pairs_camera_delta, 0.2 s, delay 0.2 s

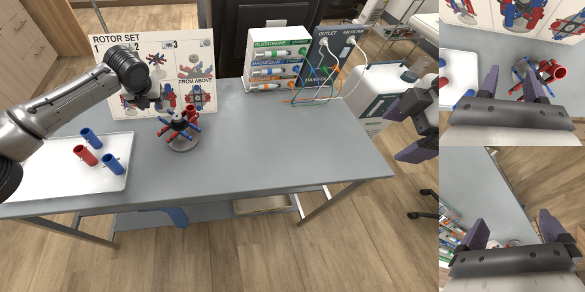R 355 -22 375, -1 56 83, -24 81 -54, 94. L -215 -136 612, -2 25 97, 100 -7 4, 47. Base. Camera 587, 0 -57 -82

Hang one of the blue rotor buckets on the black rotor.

R: position x=+0 y=+0 z=+0 | L: position x=-98 y=+19 z=-9 rotation rx=+0.2 ry=-6.2 rz=-8.5 | base forward=+0 left=+0 turn_left=+0.0
